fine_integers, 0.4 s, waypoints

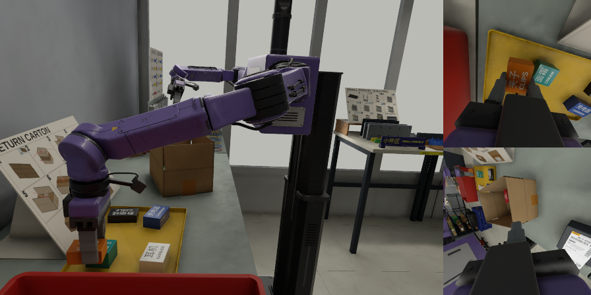R 421 -284 270, 0 71 -71, 26 -68 -68, 0. L 528 528 82, 0 0 -100, 4 -100 0, 43. Base. Camera 336 1055 438, -10 -96 -25, -100 8 5
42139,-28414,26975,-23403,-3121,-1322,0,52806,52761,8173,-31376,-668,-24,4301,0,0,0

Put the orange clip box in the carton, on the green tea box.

42140,-28503,26980,-23401,-3117,-1334,0,50794,38758,16089,-31340,-1948,112,3406,-7,-1,1
